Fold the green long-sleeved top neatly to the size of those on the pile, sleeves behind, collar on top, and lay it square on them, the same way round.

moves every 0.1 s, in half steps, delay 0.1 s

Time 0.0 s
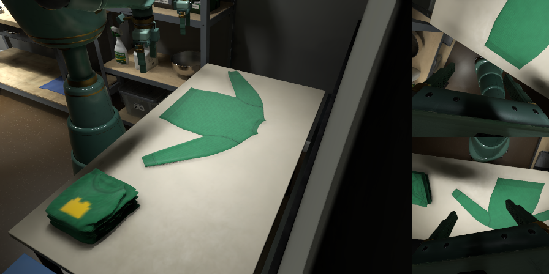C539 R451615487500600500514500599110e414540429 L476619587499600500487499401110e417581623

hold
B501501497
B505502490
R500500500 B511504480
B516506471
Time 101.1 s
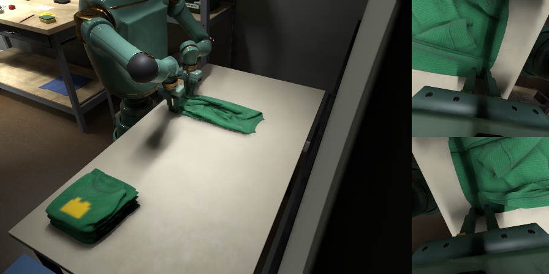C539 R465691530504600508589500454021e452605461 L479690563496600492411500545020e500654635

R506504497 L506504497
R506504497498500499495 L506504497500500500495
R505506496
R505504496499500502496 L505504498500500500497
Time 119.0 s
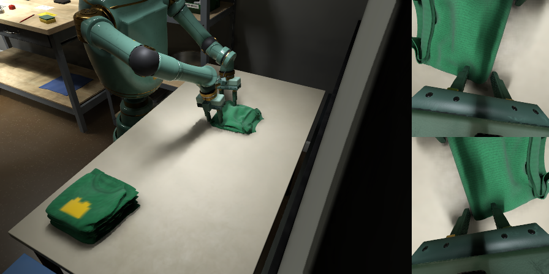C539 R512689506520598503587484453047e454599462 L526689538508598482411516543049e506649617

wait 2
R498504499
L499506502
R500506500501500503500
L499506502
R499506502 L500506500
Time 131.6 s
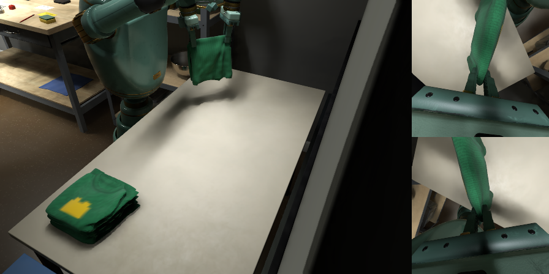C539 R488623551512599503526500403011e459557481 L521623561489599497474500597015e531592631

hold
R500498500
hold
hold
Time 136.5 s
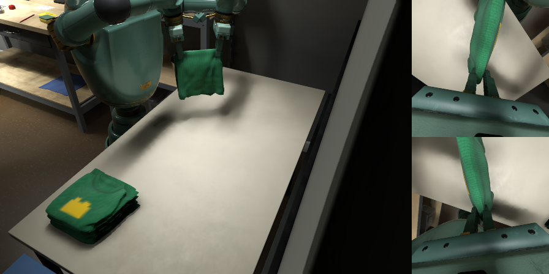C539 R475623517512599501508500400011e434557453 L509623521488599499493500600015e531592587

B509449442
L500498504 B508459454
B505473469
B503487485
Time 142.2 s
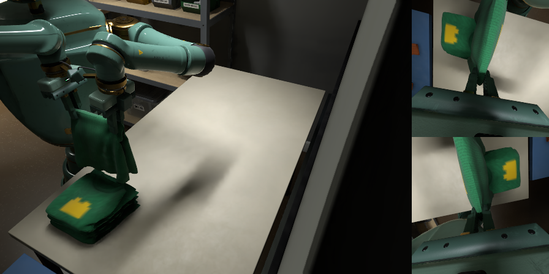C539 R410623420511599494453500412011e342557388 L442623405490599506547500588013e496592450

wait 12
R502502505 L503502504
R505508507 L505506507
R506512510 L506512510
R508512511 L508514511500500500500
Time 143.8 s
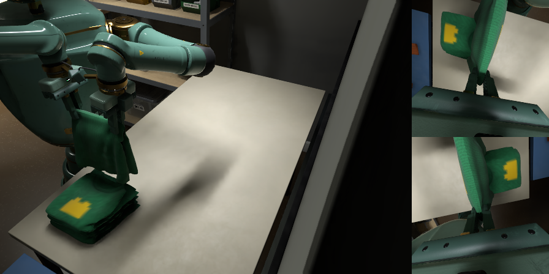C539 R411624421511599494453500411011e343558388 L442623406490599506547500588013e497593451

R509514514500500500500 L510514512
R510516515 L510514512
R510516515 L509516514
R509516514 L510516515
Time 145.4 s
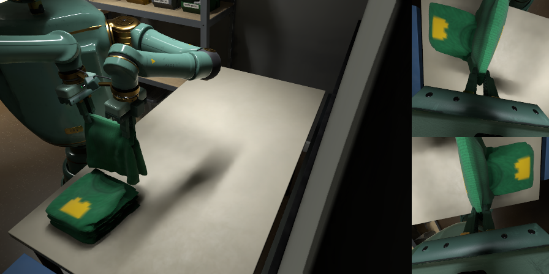C539 R416631427511599494454500411011e352562390 L447631412489599506546500589013e501599458

hold
hold
hold
hold
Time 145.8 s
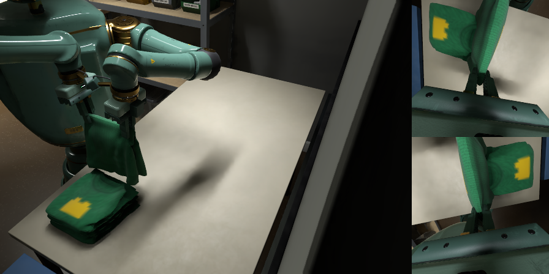C539 R416632427511599494454500411011e352562390 L447631412489599506546500589013e501599457

hold
hold
hold
hold
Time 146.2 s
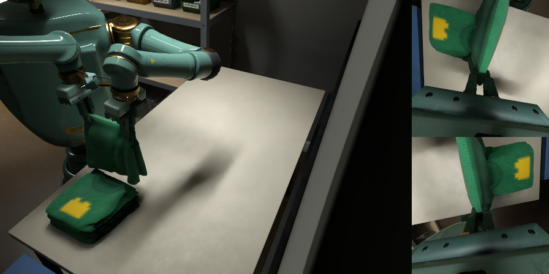C539 R416632427511599494454500411011e352562390 L447631412489599506546500589013e501599457

hold
hold
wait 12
R496508498503498499500 L499508497
R496518495 L499520497504502497500
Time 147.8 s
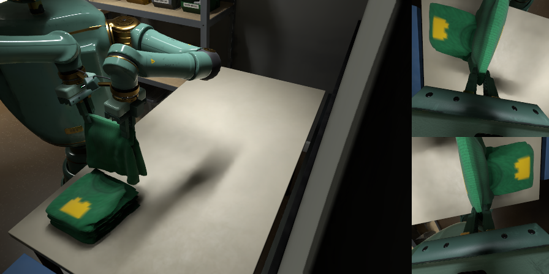C539 R416632427511599494454500411011e352562390 L447631412489599506546500589013e501599457

R496524491505500498500 L497526494
R495524488505500498500 L496526491505502498500
R491524486506498497500 L493526487506500497500
R489524483506498497500 L491524482505500496500
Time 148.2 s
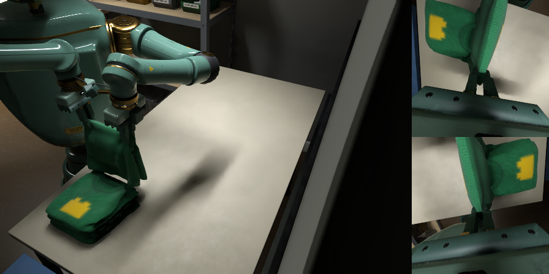C539 R415636425512599498455503411011e350566387 L446636410490599509547497588013e499602456

R485524476506500497500 L486522475505502496500
R484522471505500498500 L484522471504502497500
R482520466505500498500 L482520466504502497500
R480518465506500497500 L481520463506502497500e467516464
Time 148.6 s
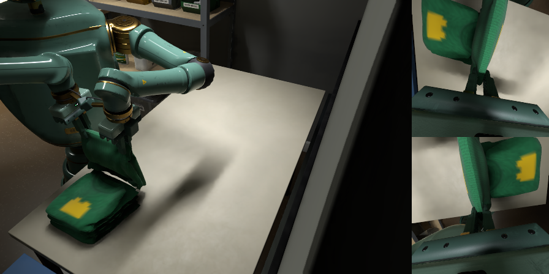C539 R412641420514599502456508411011e344571383 L444641405493599513547492588013e495604450

R479520464505500496500 L481520463506502497500
R480522465505500496500 L480520465505500496500
R482520466505500498500 L483520468505500496500
R483518468505498498500 L483520468504502497500
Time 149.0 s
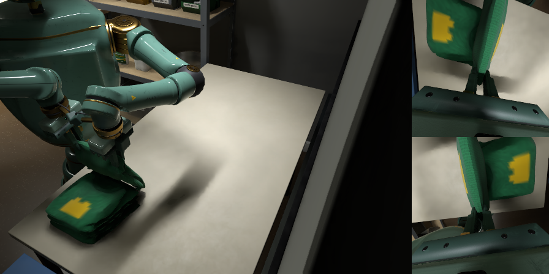C539 R408646413517598506456513411011e335575380 L439646397495598518547487587013e488606442

R482518470505498498500 L485518469504502497500
R484518471506500497500 L485518472504502497500
R486516475 L486516475504502497500
R487514477504500497500 L487514477504500497500
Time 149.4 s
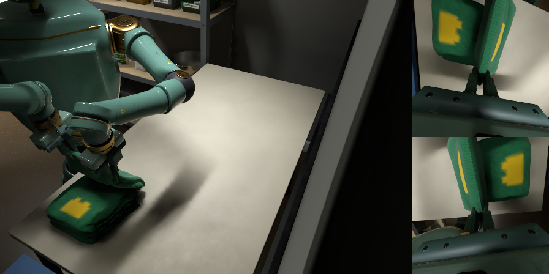C539 R405650406518598511457518411011e328579378 L436650391497598521547483586013e481608436

R490512481 L490512481504500497500
R491510484503500499500 L491510484
R494506490503500499500
L499500497
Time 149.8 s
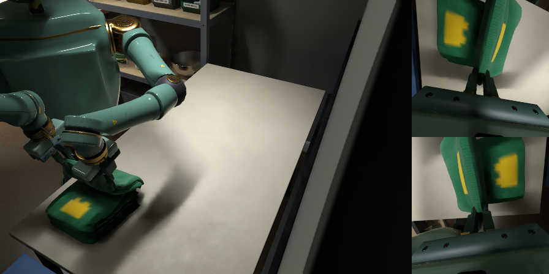C539 R403653402520597513458520412011e324582377 L434653386499597524547480586013e475609433

hold
hold
hold
hold
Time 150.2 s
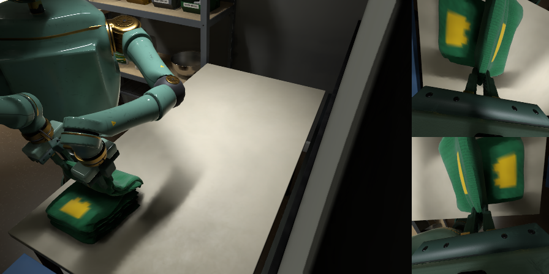C539 R402653401520597513458521412011e323582377 L434653386499597523547480586013e475609432

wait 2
R497502496 L497502496503502499500
R494504490503500499500 L494504490504502497500
R491508486 L491506486504502497500
R490508485504500497500 L491508484504500497500
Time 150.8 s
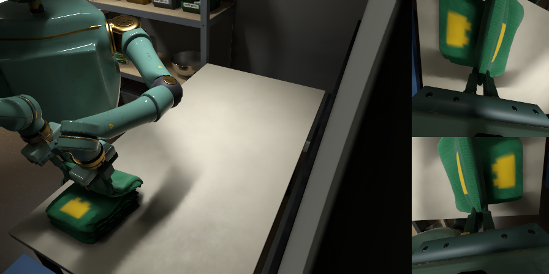C539 R402654400520597514458522412011e322583377 L433654385500597525547478585013e473609431

R491510484504500497500 L491510482504500497500
R490512481504500497500 L490512481504502497500
R489514478505500498500 L488514480504502497500
R488514480506500497500 L489514478505502496500
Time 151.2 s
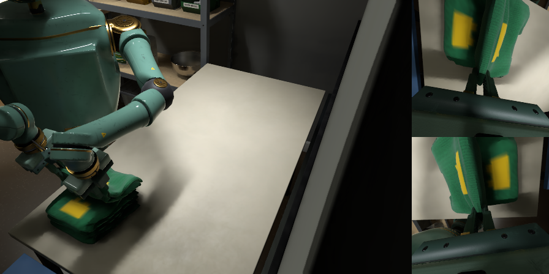C539 R400657396522596517458525412011e319585377 L431657381501596528547475584013e467609428

R488516480505500496500 L489514478505502496500
R487516477504500497500 L489516478506502497500
R489516478505500498500 L488518480506502497500
R490516481506500497500 L490516481505502496500
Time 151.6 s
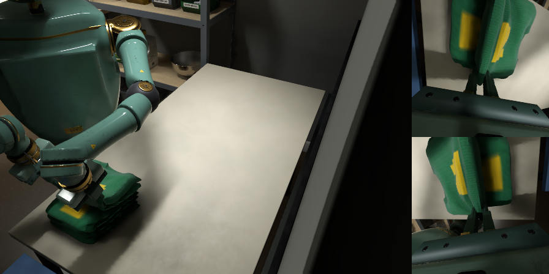C539 R397660391524595521459529413011e315589376 L428660376504594533547469583013e457609424

R489518483506498497500 L490516481504502497500
R489516483506498497500 L491516482504500497500
R491516484505500498500 L492516485505500496500
R491514486505500498500 L492512485
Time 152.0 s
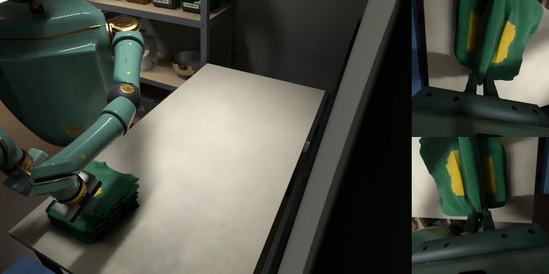C539 R395664387526593525461534415011e312592377 L426664372505593536547466581013e446609421

R492512489504500497500 L494508486502502496500
R496510491 L498508492502502496500e408468494
R497506494501500498500 L498506499502502496500e436478500
L501504503e477492501
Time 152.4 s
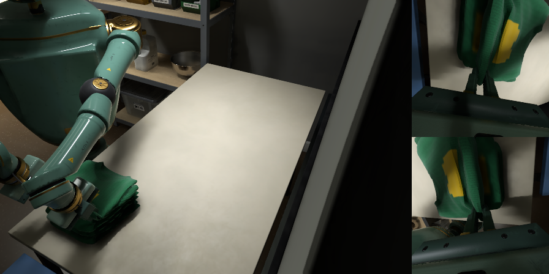C539 R394666385527592528461537415011e310595377 L425666370507592539547463580013e429604420

R500500500
R500500500499500502500
hold
hold
R500500500499500502508 L499500497499500502506
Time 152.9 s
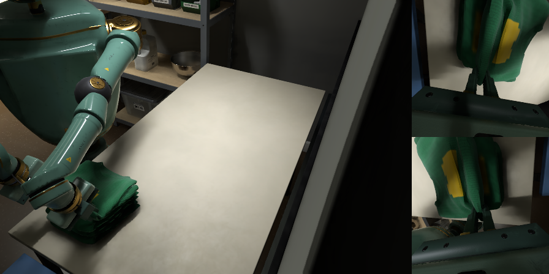C539 R394666385527592528461537416011e310595377 L425666370508592538547462580013e426603420

R498500499496500503510 L496500495498500504510
R497500496495500502508 L494500494496498503504e521510500
R497498496495500502507 L494498494496498503505e529514502
R497496496496500503500 L496498495495500504500e527514501
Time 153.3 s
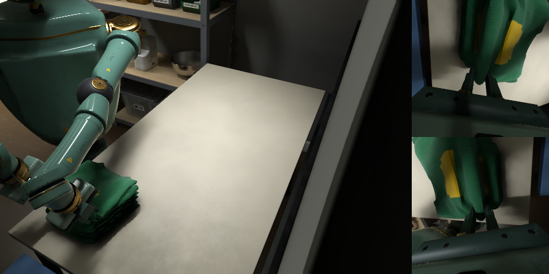C539 R393667384526593526461535415020e310595377 L425667369506593537547464581022e428604420

R497496496495500504509 L497496494495500504517e521512502
R497496496 L498496495496498503500e516506504
R496496495495500502500 L497496494495498502500e513504500
R495494493494502503500 L495496493494500503500e517504502
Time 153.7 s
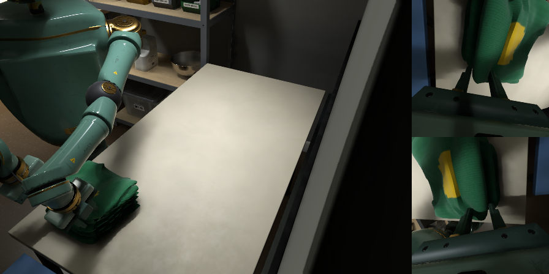C539 R393666383524594523460532414038e311593377 L424666368504594534547468582038e433607420

R496494491491502504504 L493496492493500505504e521508502
R496494491491500504500 L496494491491498504500e522512501
R496492491491500504500 L495492488491498504500e520508501
R494490490491502504500 L496490491491498504500e521504502
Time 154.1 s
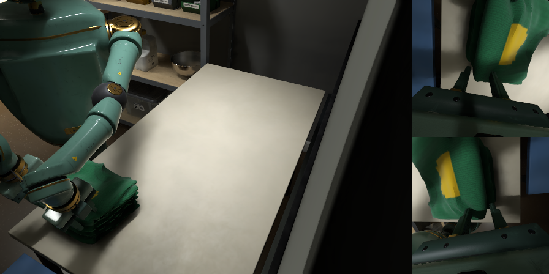C539 R392665381522596518459526413042e311591377 L423665366501596529547473584042e437608420

R495490493493502505505 L495488493491500504504e523506503
R497484496493502505500 L496484495491500504500
R499480497491500504503 L497480496493498505503
R498474499491500504500 L499474497493498505500
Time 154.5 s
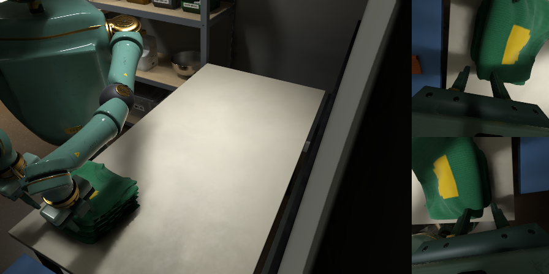C539 R391663379519597512457519412047e312588377 L422663364498597523547480586046e441609421

R496470498491502504500 L498468499491498504503
R498466499491502504500 L498466499491498504500
R500464500491500504508 L500464500493500505505
R500460504494500503500 L503460504494500503500
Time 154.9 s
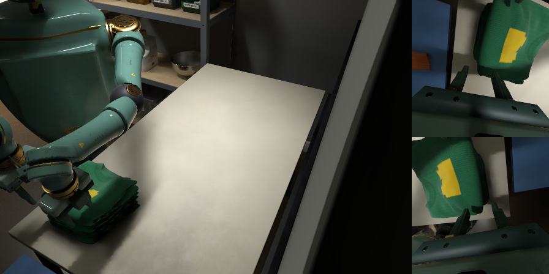C539 R391657379516598505456512411050e312582377 L422657363495598517547487588052e448610422

R503458511496500503506 L506456510494500503506
R508454520496502503500 L510454519
R512450529496500503506 L515450526496500503506
R515448535496500503500 L520448531496498503500
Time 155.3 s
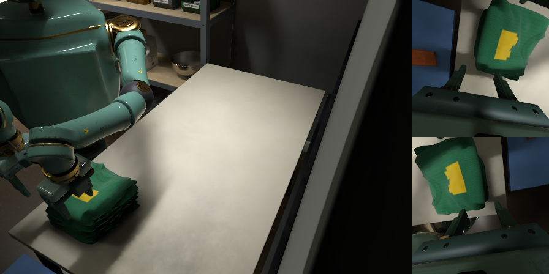C539 R392648381514599502455508411064e313576378 L423648365493599513547492588063e455608423

R516448538496500503505 L522448535498498504506
R515452540496500503500 L524450535498500504500
R516454538496502503507 L524454535496500503506
R516458538496500503500 L522458535
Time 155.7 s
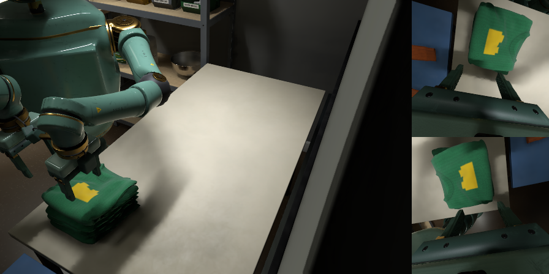C539 R395638388513599499455505411075e317569380 L428638372491599510546496588075e467603427

R514460537496500503506 L523460533499500502506
R512464538e523470512 L523462533
R513464539499500502506e520468513 L523462533499500502507
R515466540 L525464534e543464530
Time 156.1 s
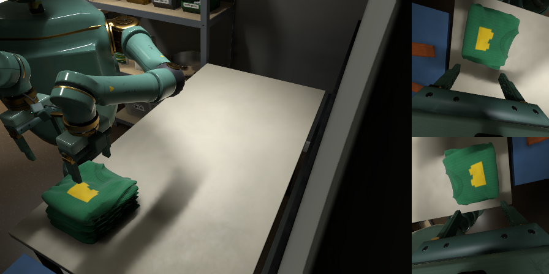C539 R398629396511599496454502411087e322563382 L433629378490599508546498589087e476598431

R517468541497500501507 L527466535499500502506e542458531
R516470542 L529470536499500502500e539466532
R512474541 L525472534499500502500
R507484524499500502500 L516484522
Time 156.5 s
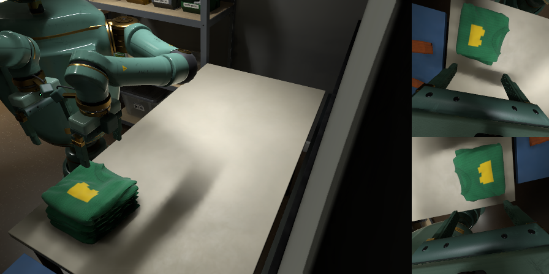C539 R401622404511599495454500411100e328557385 L438622386489599506546500589100e485591438

R502494508
hold
hold
L499498502
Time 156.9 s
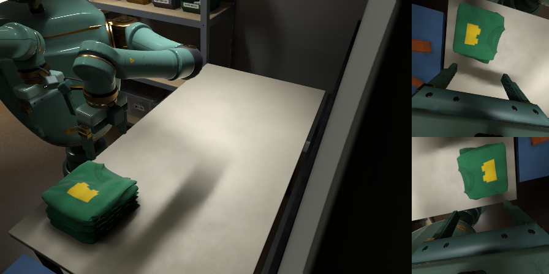C539 R403620407510599494454499411100e330556386 L440621388489599506546500589100e487589440

hold
hold
R499500502
hold
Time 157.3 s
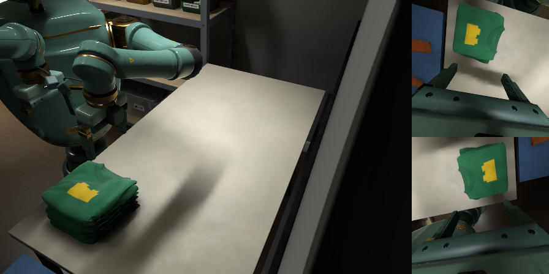C539 R403620407510599494454499411100e330556386 L440620388489599506546500589100e487589440

hold
hold
hold
hold
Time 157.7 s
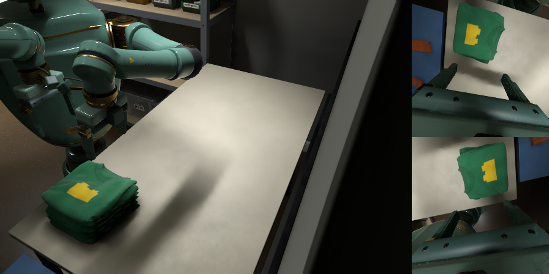C539 R403620407510599494454499411100e330556386 L440620388489599506546500589100e487589440

hold
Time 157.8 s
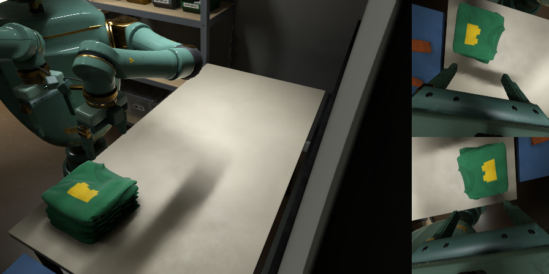C539 R403620407510599494454499411100e330556386 L440620388489599506546500589100e487589440

hold
hold
hold
hold
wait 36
done
